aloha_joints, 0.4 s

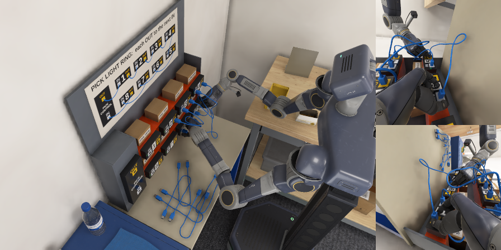R joints 31 42 -23 57 64 -75 -129, 646 -242 110, 69 6 -72, -14 99 -6, 2, tips 19 36 124, 16 59 126, 7 45 63, -10 44 55, -22 42 50. L joints 14 44 -56 66 53 -39 -78, 639 -25 109, 69 -3 -72, 0 100 -4, 22, tips 15 -21 125, 15 -73 125, 6 -43 74, -10 -40 66, -21 -39 59. Torso joints 654. Base. Camera 194 839 1280, 30 -58 -76, -89 -46 1
[0.252, 0.760, -0.976, 1.156, 0.926, -0.684, -1.361, 0.23, 0.015, -0.021, 0.125, 0.015, -0.073, 0.125, 0.006, -0.043, 0.074, -0.010, -0.040, 0.066, -0.021, -0.039, 0.059, 0.536, 0.739, -0.410, 1.001, 1.111, -1.305, -2.259, 0.02, 0.019, 0.036, 0.124, 0.016, 0.059, 0.126, 0.007, 0.045, 0.063, -0.010, 0.044, 0.055, -0.022, 0.042, 0.050, 0.654, 0.000, 0.000, 0.000]

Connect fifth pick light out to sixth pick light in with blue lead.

[0.249, 0.763, -0.975, 1.151, 0.929, -0.683, -1.363, 0.23, 0.015, -0.021, 0.125, 0.015, -0.072, 0.125, 0.006, -0.044, 0.074, -0.010, -0.040, 0.066, -0.022, -0.039, 0.058, 0.538, 0.720, -0.398, 1.016, 1.115, -1.275, -2.252, 0.00, 0.019, 0.069, 0.107, 0.023, 0.022, 0.106, 0.006, 0.045, 0.062, -0.010, 0.044, 0.055, -0.021, 0.041, 0.051, 0.654, 0.000, 0.000, 0.000]
